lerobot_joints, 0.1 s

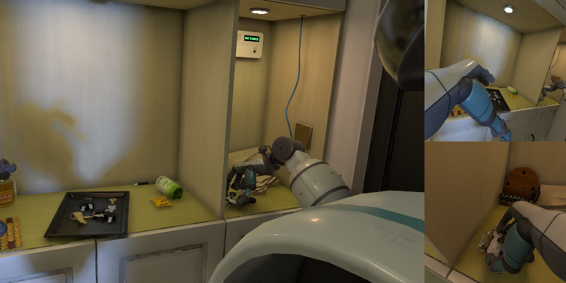R joints 58 30 -3 79 50 -80 14, 861 -381 1063, 4 45 -89, 100 -7 1, 40, tips 23 17 147, 22 101 148, 9 55 79. L joints 43 35 14 106 91 -76 13, 673 311 1258, 8 -83 -55, -89 19 -42, 119, tips 21 14 152, 30 -130 154, 6 -130 154. Torso joints 526. Camera -22 355 1516, 79 -57 -22, -57 -82 6
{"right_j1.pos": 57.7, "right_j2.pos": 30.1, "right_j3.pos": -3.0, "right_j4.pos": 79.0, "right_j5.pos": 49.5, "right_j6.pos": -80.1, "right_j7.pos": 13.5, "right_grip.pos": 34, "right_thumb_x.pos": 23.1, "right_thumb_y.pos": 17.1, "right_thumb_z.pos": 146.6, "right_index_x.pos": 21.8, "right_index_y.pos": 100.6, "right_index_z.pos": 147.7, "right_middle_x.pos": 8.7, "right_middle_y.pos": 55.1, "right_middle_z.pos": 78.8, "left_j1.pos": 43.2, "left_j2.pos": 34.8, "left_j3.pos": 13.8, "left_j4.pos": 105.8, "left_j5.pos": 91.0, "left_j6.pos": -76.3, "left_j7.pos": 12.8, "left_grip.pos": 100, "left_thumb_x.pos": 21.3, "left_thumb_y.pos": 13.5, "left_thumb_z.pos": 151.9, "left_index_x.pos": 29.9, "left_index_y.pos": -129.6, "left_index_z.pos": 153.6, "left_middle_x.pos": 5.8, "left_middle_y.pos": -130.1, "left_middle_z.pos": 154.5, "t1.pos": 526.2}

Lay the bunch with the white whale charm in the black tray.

{"right_j1.pos": 59.5, "right_j2.pos": 30.6, "right_j3.pos": -3.1, "right_j4.pos": 79.3, "right_j5.pos": 49.8, "right_j6.pos": -82.1, "right_j7.pos": 14.4, "right_grip.pos": 21, "right_thumb_x.pos": 22.2, "right_thumb_y.pos": 23.8, "right_thumb_z.pos": 145.1, "right_index_x.pos": 22.9, "right_index_y.pos": 90.9, "right_index_z.pos": 146.9, "right_middle_x.pos": 8.7, "right_middle_y.pos": 55.1, "right_middle_z.pos": 78.7, "left_j1.pos": 43.2, "left_j2.pos": 34.8, "left_j3.pos": 13.8, "left_j4.pos": 105.8, "left_j5.pos": 91.0, "left_j6.pos": -76.3, "left_j7.pos": 12.8, "left_grip.pos": 100, "left_thumb_x.pos": 21.3, "left_thumb_y.pos": 13.5, "left_thumb_z.pos": 151.9, "left_index_x.pos": 29.9, "left_index_y.pos": -129.5, "left_index_z.pos": 153.6, "left_middle_x.pos": 5.8, "left_middle_y.pos": -130.1, "left_middle_z.pos": 154.5, "t1.pos": 526.3}
